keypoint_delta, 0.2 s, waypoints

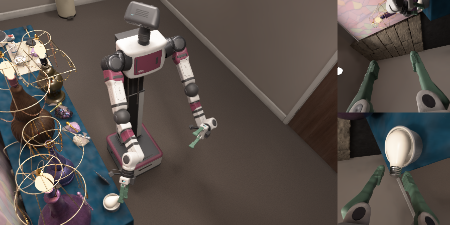R -65 1389 523, -11 72 -69, 28 69 67, 44. L 298 1263 822, -59 -25 -77, -7 96 -27, 78. Camera 1460, 10 78 62, 99 -12 0

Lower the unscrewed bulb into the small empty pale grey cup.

R499499500 L500500500499499500499499500
